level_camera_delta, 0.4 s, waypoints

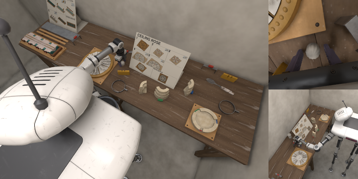R -174 946 751, -1 100 0, 51 1 86, 58. Base. Camera 965, -7 89 45, 100 7 0

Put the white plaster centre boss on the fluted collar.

R500499500500500500460 B500500500
